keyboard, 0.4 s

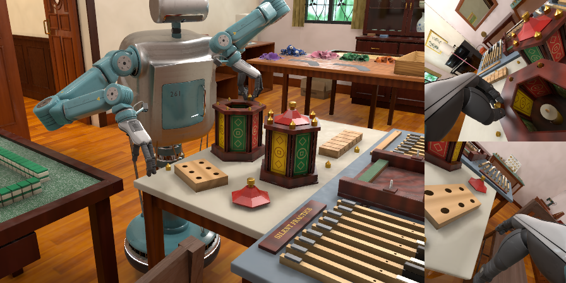R -214 475 1103, 0 100 0, 58 1 -81, 96, tips 15 -12 123, 21 106 124, 4 106 125. L 136 347 1426, 4 100 5, -99 4 16, 9, tips 15 -31 124, 24 -55 125, 6 -56 125. Base. Camera 544, 0 34 94, 100 1 0

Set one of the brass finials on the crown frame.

L> r2 z4 thumb 0 12 3 index 1 -7 1 middle 0 -7 2
